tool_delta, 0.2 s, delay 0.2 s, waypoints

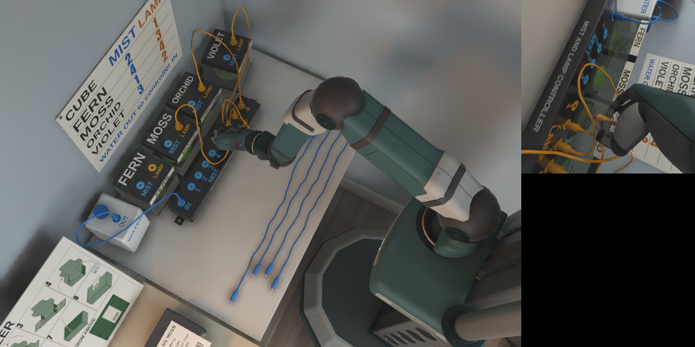R -85 1249 637, -24 50 83, -96 0 -28, 1, tips 19 34 106, 19 56 108, 6 45 63. Base. Camera 1361, 1 93 37, 100 -2 0

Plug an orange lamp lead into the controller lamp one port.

R505511516500500500499t500513493i501489494m500500500 B500500500
